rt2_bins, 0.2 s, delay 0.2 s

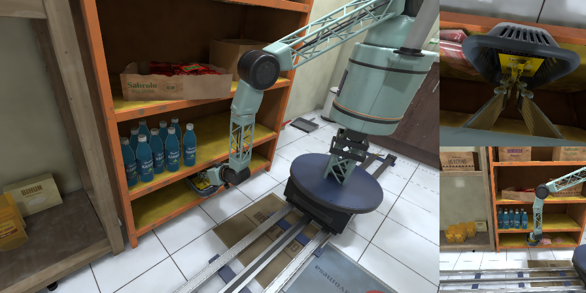R 690 342 188, 78 -31 -55, 37 93 0, 6. Base. Camera 165 1221 1005, 37 -77 -52, -87 -48 9

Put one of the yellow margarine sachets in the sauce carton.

0 114 133 135 128 128 128 245 128 128 128
